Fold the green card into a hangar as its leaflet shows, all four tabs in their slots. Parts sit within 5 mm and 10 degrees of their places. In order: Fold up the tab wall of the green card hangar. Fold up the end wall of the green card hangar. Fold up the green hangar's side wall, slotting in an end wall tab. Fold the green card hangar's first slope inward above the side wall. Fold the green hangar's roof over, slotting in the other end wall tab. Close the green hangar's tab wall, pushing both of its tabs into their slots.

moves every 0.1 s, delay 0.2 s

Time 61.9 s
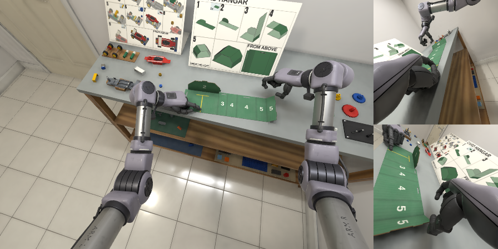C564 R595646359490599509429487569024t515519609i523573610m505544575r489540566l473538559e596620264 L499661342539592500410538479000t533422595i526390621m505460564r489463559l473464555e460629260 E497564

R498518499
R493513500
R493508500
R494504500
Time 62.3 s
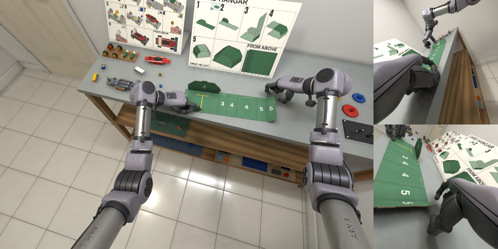C564 R597654358490599509429486569024t515519609i523573610m505544575r489540566l473538559e596621263 L499661342539592500410538479000t533422595i526390621m505460564r489463559l473464555e460629260 E497564

R497502500
hold
hold
hold
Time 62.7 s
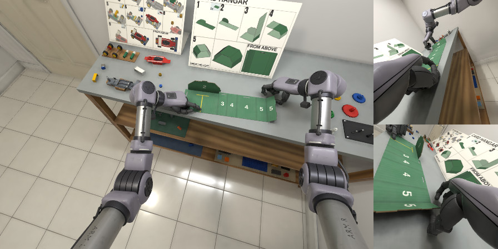C564 R596656359490599510429486569024t515519609i523573610m505544575r489540566l473538559e595622263 L499661342539592500410538479000t533422595i526390621m505460564r489463559l473464555e460629260 E497564

R502498499
R504495499
R505488498500499500500
R503481499
R494475500
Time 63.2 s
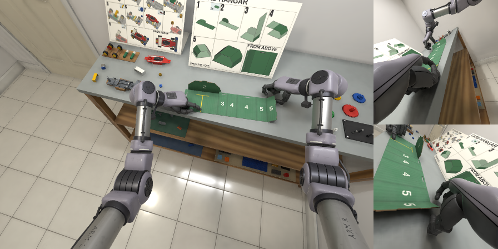C564 R597654358490599509429486569024t515519609i523573610m505544575r489540566l473538559e596621263 L499661342539592500410538479000t533422595i526390621m505460564r489463559l473464555e460629260 E497564

R482473502
R468476504499502500500
R456479506499504500500
R452486506497508499500
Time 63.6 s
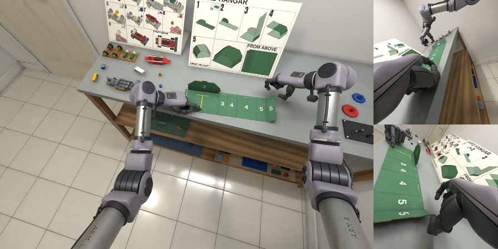C564 R594645359490599510429486569024t515519609i523573610m505544575r489540566l473538559e595620265 L499661342539592500410538479000t533422595i526390621m505460564r489463559l473464555e460629260 E497564

R452492505496512498500
R452495504495515497500
R451497504495517497500
R451497504495517497500
